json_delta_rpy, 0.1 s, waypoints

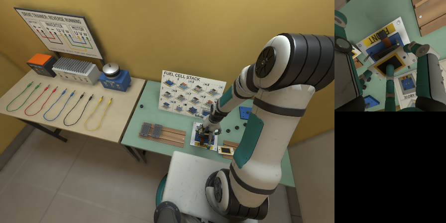R 405 43 101, 0 0 -100, 99 14 0, 144, tips 0 -119 127, 56 -16 147, 69 95 129, 2 -4 136, -55 -17 147. Base. Camera 8 204 909, 50 13 -86, 25 -97 0

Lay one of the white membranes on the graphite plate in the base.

{"arm": {"position": {"x": 3.9, "y": -7.3, "z": -2.0}, "rotation": {"roll": 0.0, "pitch": 0.1, "yaw": -7.3}, "thumb": {"thumb_x": 0.0, "thumb_y": 0.2, "thumb_z": 0.8}, "index": {"index_x": -12.5, "index_y": 1.3, "index_z": -0.8}, "middle": {"middle_x": 0.1, "middle_y": 0.2, "middle_z": -0.2}, "ring": {"ring_x": -0.1, "ring_y": 0.1, "ring_z": 0.1}, "little": {"little_x": 12.6, "little_y": 1.6, "little_z": -1.0}}, "base": {"forward": 0.4, "left": 0.3, "turn_left": 0.0}}
